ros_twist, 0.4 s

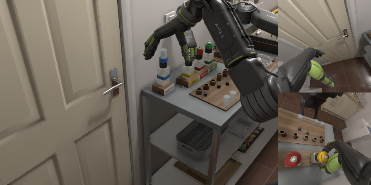R 564 -250 163, 14 -15 -98, -64 74 -20, 48, tips 15 15 124, 23 78 126, 6 78 125, -10 40 66, -21 39 59. L 463 339 442, 0 0 -100, -100 0 0, 96, tips 15 12 123, 21 -106 124, 4 -106 125, -13 -107 122, -28 -104 102. Base. Camera 190 1091 831, 38 -75 -54, -90 -42 -4

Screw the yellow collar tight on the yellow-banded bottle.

right_twist: {linear: {x: 0.001, y: 0.003, z: 0.001}, angular: {x: 0.01, y: 0.00, z: 2.02}}
right_gripper: {position: 0.048}
right_thumb: {thumb_x: 0.000, thumb_y: 0.000, thumb_z: 0.000}
right_index: {index_x: 0.000, index_y: 0.000, index_z: 0.000}
right_middle: {middle_x: 0.000, middle_y: 0.000, middle_z: 0.000}
right_ring: {ring_x: 0.000, ring_y: 0.000, ring_z: 0.000}
right_little: {little_x: 0.000, little_y: 0.000, little_z: 0.000}
left_twist: {linear: {x: 0.000, y: 0.001, z: 0.000}, angular: {x: 0.00, y: 0.00, z: 0.00}}
left_gripper: {position: 0.096}
left_thumb: {thumb_x: 0.000, thumb_y: 0.000, thumb_z: 0.000}
left_index: {index_x: 0.000, index_y: 0.000, index_z: 0.000}
left_middle: {middle_x: 0.000, middle_y: 0.000, middle_z: 0.000}
left_ring: {ring_x: 0.000, ring_y: 0.000, ring_z: 0.000}
left_little: {little_x: 0.000, little_y: 0.000, little_z: 0.000}
cmd_vel: {linear: {x: 0.000, y: 0.000}, angular: {z: 0.000}}
